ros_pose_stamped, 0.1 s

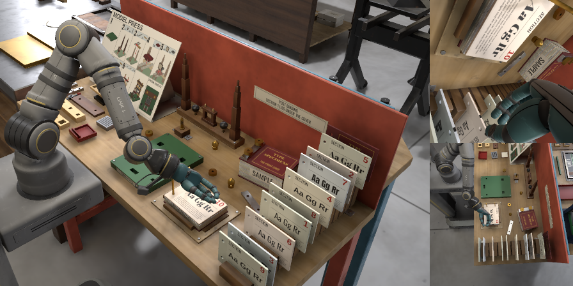R 307 -397 1012, 3 -98 -21, 86 13 -50, 10, tips 13 28 105, 18 50 105, 4 50 105. Base. Camera -235 -949 1765, 56 57 -60, 72 -69 3
pose: {position: {x: 0.3068, y: -0.3970, z: 1.0116}, orientation: {x: 0.374, y: 0.681, z: -0.543, w: 0.320}}
gripper: {position: 0.0098}
thumb: {thumb_x: 0.0129, thumb_y: 0.0279, thumb_z: 0.1047}
index: {index_x: 0.0176, index_y: 0.0501, index_z: 0.1052}
middle: {middle_x: 0.0036, middle_y: 0.0504, middle_z: 0.1052}
base: {forward: 0.0000, left: 0.0000, turn_left: 0.000}

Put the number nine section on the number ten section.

pose: {position: {x: 0.2913, y: -0.4120, z: 0.9937}, orientation: {x: 0.424, y: 0.647, z: -0.505, w: 0.384}}
gripper: {position: 0.0094}
thumb: {thumb_x: 0.0130, thumb_y: 0.0281, thumb_z: 0.1039}
middle: {middle_x: 0.0036, middle_y: 0.0504, middle_z: 0.1053}
